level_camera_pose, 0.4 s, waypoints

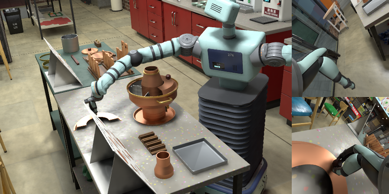R -347 899 1709, 0 100 0, -49 0 87, 23, tips 11 21 104, 17 57 106, 3 55 105. L 647 832 1233, 0 100 0, 60 0 80, 81, tips 12 10 103, 18 -89 104, 4 -89 105. Base. Camera 1687, -3 44 90, 100 7 0
R413725677500600500451500587023t500500500i500500500m500500500 L662708558500600500560500580081t500500500i500500500m500500500 B500500500

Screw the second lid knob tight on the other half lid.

R413725677501600500412500548033t501496500i500505500m500507500 Lt501500500
